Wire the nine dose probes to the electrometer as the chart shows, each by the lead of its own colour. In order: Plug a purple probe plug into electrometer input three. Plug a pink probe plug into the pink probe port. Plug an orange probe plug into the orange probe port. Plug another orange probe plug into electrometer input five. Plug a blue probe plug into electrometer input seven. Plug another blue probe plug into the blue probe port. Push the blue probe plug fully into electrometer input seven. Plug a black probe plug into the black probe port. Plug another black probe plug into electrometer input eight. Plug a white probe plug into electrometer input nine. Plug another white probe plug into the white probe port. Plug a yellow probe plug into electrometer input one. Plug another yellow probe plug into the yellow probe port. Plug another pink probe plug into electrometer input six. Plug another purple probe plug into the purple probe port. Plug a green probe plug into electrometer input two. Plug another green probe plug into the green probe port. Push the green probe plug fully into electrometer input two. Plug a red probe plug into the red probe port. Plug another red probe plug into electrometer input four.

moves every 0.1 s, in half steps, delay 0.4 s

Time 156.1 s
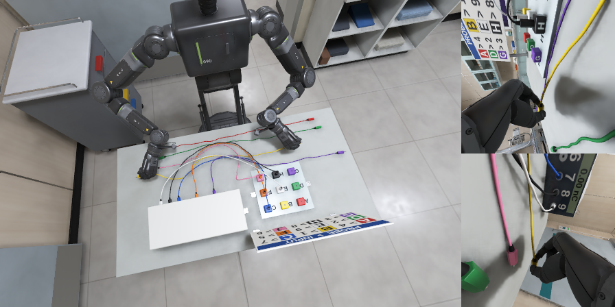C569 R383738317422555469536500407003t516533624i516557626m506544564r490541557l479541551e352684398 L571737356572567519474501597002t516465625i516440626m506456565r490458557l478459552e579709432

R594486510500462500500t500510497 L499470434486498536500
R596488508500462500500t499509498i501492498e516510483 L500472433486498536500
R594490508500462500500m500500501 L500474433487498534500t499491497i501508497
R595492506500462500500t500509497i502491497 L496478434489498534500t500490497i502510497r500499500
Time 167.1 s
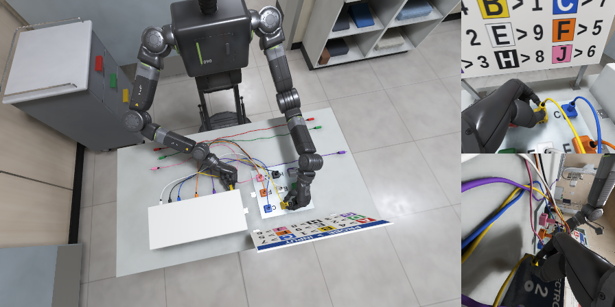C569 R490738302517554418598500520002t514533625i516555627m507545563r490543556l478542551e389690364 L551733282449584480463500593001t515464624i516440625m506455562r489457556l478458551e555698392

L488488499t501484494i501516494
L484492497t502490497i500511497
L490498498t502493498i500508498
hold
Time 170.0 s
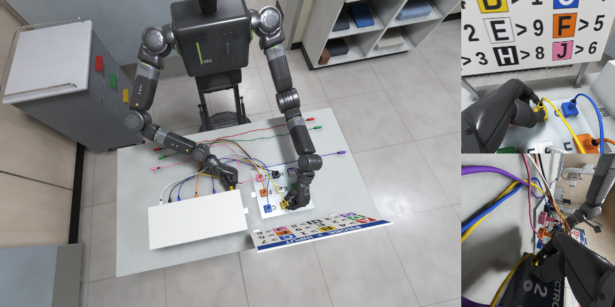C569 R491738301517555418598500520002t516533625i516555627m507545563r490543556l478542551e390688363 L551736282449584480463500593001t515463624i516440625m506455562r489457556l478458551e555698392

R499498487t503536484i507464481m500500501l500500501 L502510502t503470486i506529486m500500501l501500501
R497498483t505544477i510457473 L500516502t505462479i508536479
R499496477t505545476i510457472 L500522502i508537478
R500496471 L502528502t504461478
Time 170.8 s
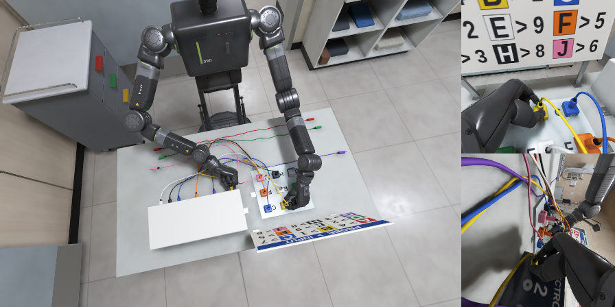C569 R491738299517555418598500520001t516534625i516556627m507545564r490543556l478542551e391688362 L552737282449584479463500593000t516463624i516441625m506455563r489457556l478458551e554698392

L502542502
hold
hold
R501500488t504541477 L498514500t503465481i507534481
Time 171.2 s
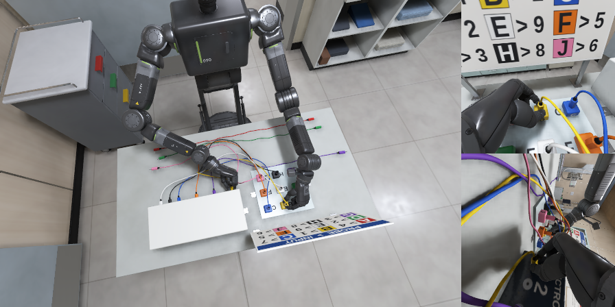C569 R491738299517555418598499520000t517536625i516557627m507545563r490543556l478542551e392687361 L552737283449583478463502593000t516462624i516441625m506455563r489457556l478458551e554698392

R501504506t503535482i508460478m500500501r500500501l500500501 L497492495t501483494i503517494
R499504512t500516493i503481491m500500502r500500503l501499504 L497484495t501500500i500501500
R499500516t499496499i500503498m500499506r500498508l501498507 L498480498t501500500i500499500
R495490523t499492500i499509499m500499510r500498505l500499504 L505472503t501500499i499497500
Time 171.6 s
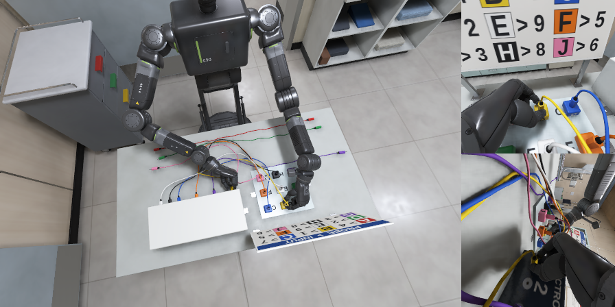C569 R491738298517555418598500520000t517536624i516558627m507545563r490543556l478542551e392686361 L552738283449583478463502593000t518462624i516441625m506455562r489457556l478458551e554698391

R493478533500502500500t500492500i499511499r500499503 L518466510t502499499
R487460542500508500500t500493500i499510499r500500502l500500502 L533458519500500492500t501500499i499495500
R480454547500518500500t500498500i500503500l500500502e476506517 L542456525504502482500t499506499i499494500m500502503r500502503l500501501
R463452548500528500500m500500501r500500502 L551456531508504473500t498506500i499496500m500501507r501503504l501502505
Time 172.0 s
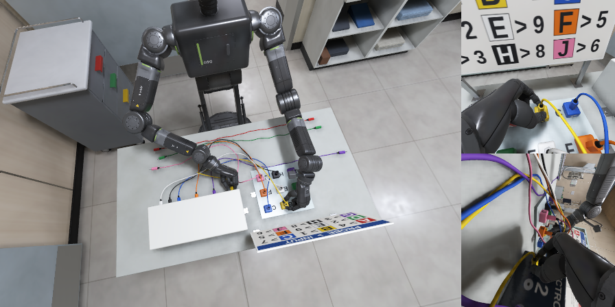C569 R491738299516554418598500520004t515533624i516558626m507544567r490542562l479540556e390689363 L552736282449584481463499593004t516468625i517441625m506455562r489457556l478458551e555698392

R447456546500534500500r500500502l500499501 L557458539509504467500m500501506r500502506l500501504
R434464541500538500500i500498500r500499501 L558462545509504465500l500501503e548490522
R427470536500540500500i500499500r500499501 L559470551511504466500m500500506r500500503l500500502e548492524
R424478529500538500500l501500501 L557478551511506466500r500500502
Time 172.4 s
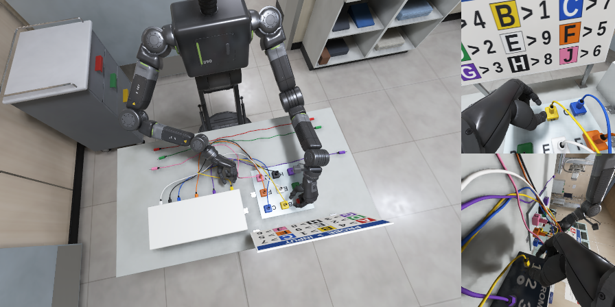C569 R487730309509554417599500510015t515526624i515568625m507544573r490541564l478540558e385690366 L559728286457588482464501593009t517470624i516435625m506456564r490458558l478459552e559698394

R424484523500538502500 L555482550510506463500t499500500r500500502l500500502
R423488518500540502500 L553484550510506463500r500500502
R423492517500540500500 L552490552510504463500m500499501r500500502l500500502
R423494517500540500500 L552494554509504465500r500500502
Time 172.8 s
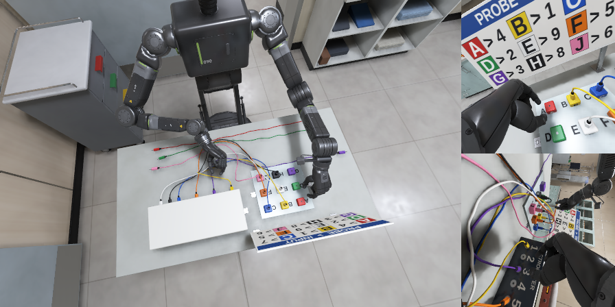C569 R472723317486555418599500483013t515527624i515567625m507544574r490540566l478539559e378693373 L573722296481598490467503594012t516473624i515434625m507457571r490460563l478460556e568696399

R421496514500540502500e484500517 L552494554509504465500l501500501
R424498513500538502500 L550496553512504464500
R422498510500538502500 L550500553512504464500l501501501
R421500508500538500500 L550504555510504463500
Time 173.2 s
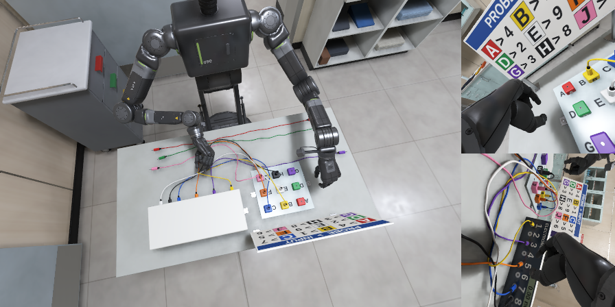C569 R454721321463555425590500456013t515527624i515567625m507544574r490540566l479539560e373695379 L586719307508600497472505596012t515473624i515434625m507457574r490460565l478460558e576696405

R421500508500540500500 L552502556510506463500
R421502508500540502500 L552504556509506465500
R421504508500538502500 L552508556509504465500
R415506505500538502500e479486512 L551512558510504463500
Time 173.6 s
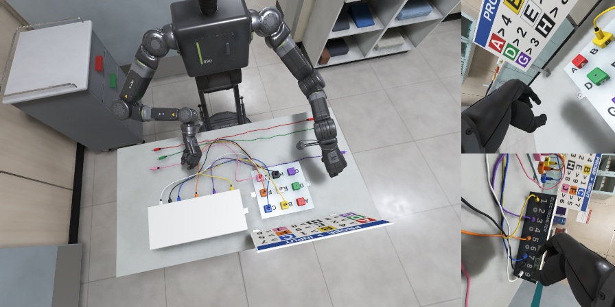C569 R439721324446555436576500435013t515527624i515567625m507544574r490540566l479539560e369695384 L596719317530595503476505597013t515473624i515434625m507456574r490460566l479460559e583695414

R415508505500538500500 L551512558510504463500
R413510504500538500500 L553516558509504465500
R418512503500536500500 L551522558509504467500
R426516503500532500500 L547524551508504471500
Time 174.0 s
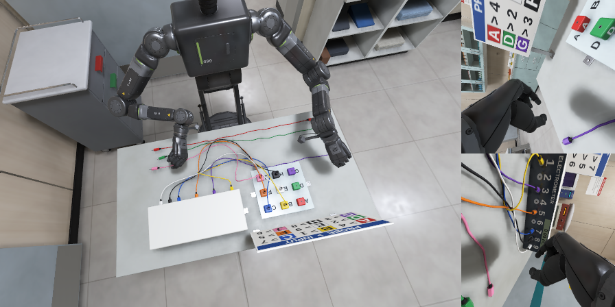C569 R419721326428554457552500414013t515527624i515567625m507544574r490540566l479539560e366695388 L610720330558581508481504598013t515473624i515434625m507456574r490460566l479461560e590695425

R438518501500526500500 L538524541507502475500
R455520501500518502500 L525522528506502483500
R475520501500510500500 L513520515504500491500
R490512500500504500500 L507512508
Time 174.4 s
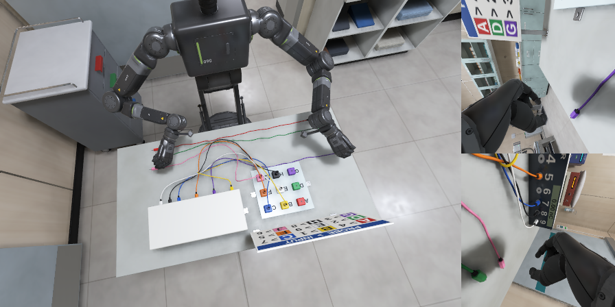C569 R401724328419555477527500404013t515527624i515567625m507544574r490540566l479539560e361692391 L622724343576564510485502599013t515473624i515434625m507456574r490460566l479461560e595692437

hold
hold
hold
hold
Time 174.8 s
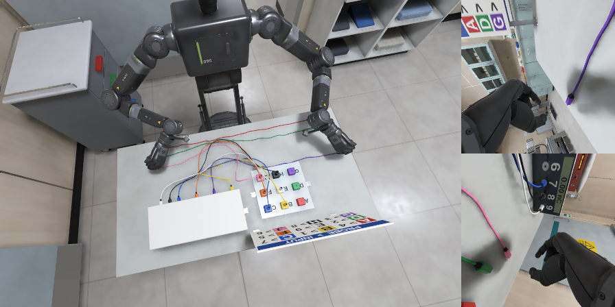C569 R392728328417555487515500401013t515527624i515567625m507544574r490540566l479539560e359691393 L628728348583554512486500599013t515473624i515434625m507456574r490460566l479461560e596692443

hold
R500500498 L498498498
hold
L498500500
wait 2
R498514500 L500514500
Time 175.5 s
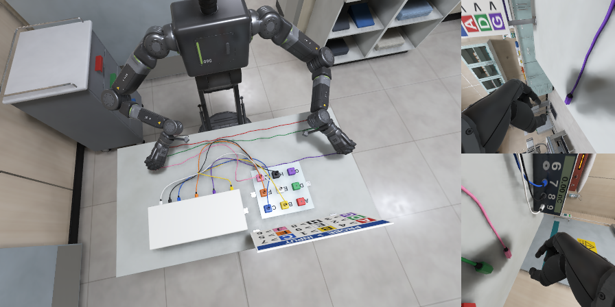C569 R392728328417554487515500401013t515527624i515567625m507544574r490540566l479539560e359691393 L628728348583554512486500599013t515473624i515434625m507456574r490460566l479461560e596692443

R498530500 L500530500500502500500
R500548500 L498548502
R500556500e510514502 L500554502e490514500
R500554502 L500554500
R500544500 L500544500498502500500
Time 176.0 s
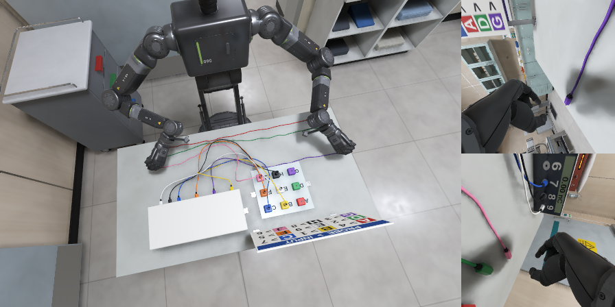C569 R392730328417554487515500401013t515527624i515567625m507544574r490540566l479539560e359691394 L628730348583554512486500599013t515473624i515434625m507456574r490460566l479461560e596692443

R500536500 L498536502
R498526500t500502500i500497500 L498526502t500498500i500502500
R500520502t500504500i500495500 L500520500t500496500i500504500
R500514502t500504500i500495500 L500512500i500504500
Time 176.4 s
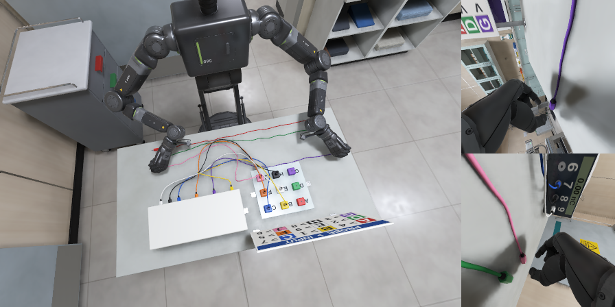C569 R392740328417554487515500401013t515527624i515567625m507544574r490540566l479539560e361695394 L628741348583554511487500599013t515473624i515434625m507456574r490460566l479461560e593696442

R500506500t500504500i500494500 L500506500t500496500i500504500
R498506500t501504500i501494500 L500508500t501496500i501505500
R498508500t501504500i501493499 Lt501496500i501506500
R498508502t501504500i501491499 Lt501496500i501506500
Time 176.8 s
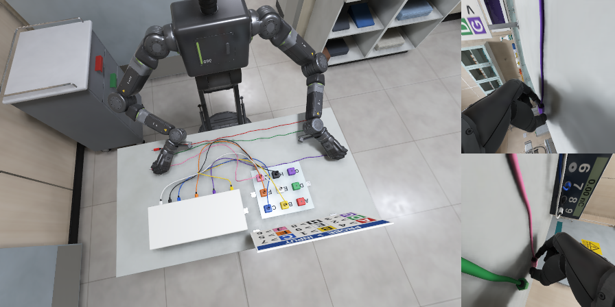C569 R392747328417554487515500401011t515529624i515564626m507544574r490540566l479539560e363697395 L628747348583554510488500599010t515471624i515436625m507456574r490460566l479461560e591698442

Ri501491499 Lt501496500i501507499
Rt501504499i501492498l500500499 Lt501497499i501506498
Rt501509497i502488495m500500498r500501498l500500498 Lt501492497i502511496m500500498r500500498l500499498
Rt502514495i503483493m500500497r500500497l500500497 Lt502487495i503516494m500500497r500500497l501500497
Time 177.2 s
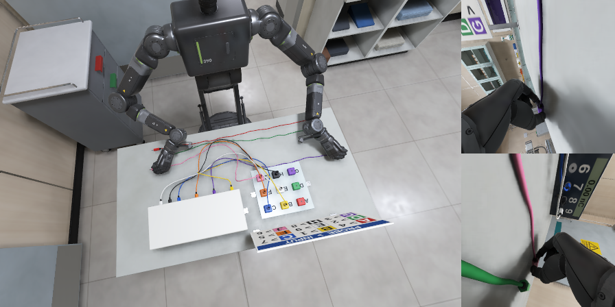C569 R392747328417554486515499401006t514532624i515562626m507544574r490540566l479539560e363697395 L628747348584554510488501599005t514467624i515438626m507456574r490460566l479461560e591699442

Ri503482493l501500497 L499510504t502487496i503517494
Rm500500497r500500497 Lm500500497r500500497l501500497
R499506504t501513496i503481493m500500497r500500497l501501498 L499508504t502488496i503518494m500500497r500500497
R501496504t502514496i504480493m500500497l500500498 L497496504t501487496m500500497l500500498
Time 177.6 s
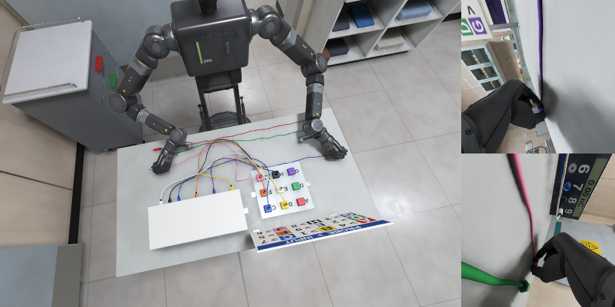C569 R392747327417554486516498401004t514534624i515561627m507544574r490540566l479539559e363697395 L628747347584554510488501599004t514466624i515439626m507456574r490460566l479461560e591699442

R504482503m500500497r500500497l500500498 L496482501i503519493m500500497r500500497l500500498
R509468498502492500500t501515495m500500497l500500498 L490464498500498508500t501486495m500500497l500500498
R515460495502484500500t500512496i500488496m500500497r500501497l500501498 L483450492497498516500t501489497i502511496m500500497r500499497l500499498
R523460497500474500500t500508498i499493498m500500497l500501498 L474446488495496523500t500493498i501507498m500500497r500499497l500499498
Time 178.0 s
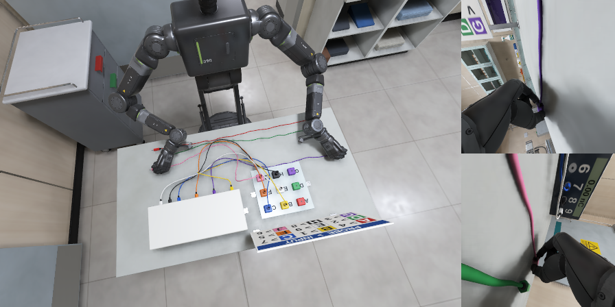C569 R392747327417554486515498401002t515535624i515560626m507544570r490540562l479540556e363697395 L628747347584554510488502599002t515464624i515439626m507456570r490460562l479461556e591699442

R529462496500468500500m500500497 L468446487493496531500m500500497r500499498
R532470492500466500500r499501499l500501499 L463448484491496533500r500499499l500499499
R535474491500464500500 L461454484491496533500i501507498r500498499
R535478489500464500500 L457460483491496535500
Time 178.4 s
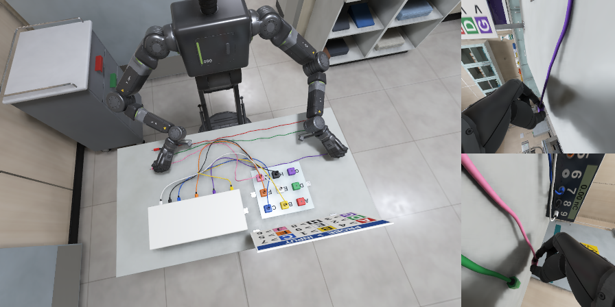C569 R394742327418554482521500402002t515534624i518558626m507544566r490540559l479540553e361695395 L625741347580559510487501599002t515466624i516442625m507456567r490460559l479460553e593696442

R537482487500464498500 L457464481491494535500
R537484487500464498500 L455468480491494535500e502496482
R535488487500464500500t500509497i501491497r500501500 L455470480491496535500
R535490487500464500500t500508497i501492497r500501499 L457472483491496535500
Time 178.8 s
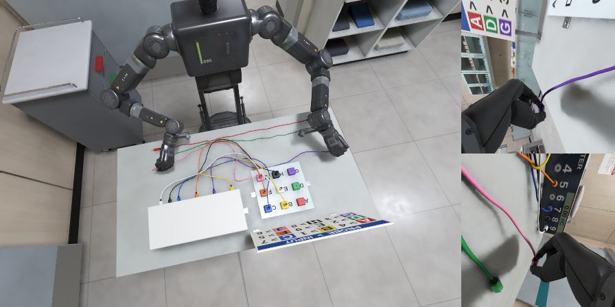C569 R401736325423554465541500409003t515533625i516558626m507544564r490541557l478541552e357690395 L618732344566574509484503599003t515466624i516441626m507456564r490459557l478459552e595693441

R536492485500464500500t500509497i502491497e487470495 L457476483493496535500
R534494485500464498500t500508498i502492498 L457480483493496533500
R532496482500464498500t500509497i501491497 L455484480491496533500
R532500482500464500500t500508498i501492498 L453488480491496533500
